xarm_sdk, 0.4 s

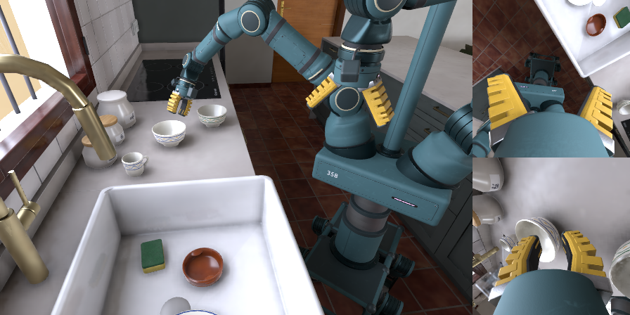R 269 -741 283, 52 -3 -86, -85 5 -52, 34. L 462 -52 538, 0 0 -100, 0 -100 0, 87. Camera 963 77 760, -66 -50 -55, -61 79 1
right.set_servo_cartesian([269.3, -740.9, 283.1, -148.9, 0.0, -93.6])
right.set_gripper_position(333)
left.set_servo_cartesian([462.0, -51.6, 537.9, -180.0, 0.0, 0.0])
left.set_gripper_position(848)

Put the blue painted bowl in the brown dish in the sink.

right.set_servo_cartesian([284.4, -702.4, 267.5, -149.1, 0.2, -94.5])
right.set_gripper_position(312)
left.set_servo_cartesian([462.0, -51.3, 537.9, -180.0, 0.0, 0.0])
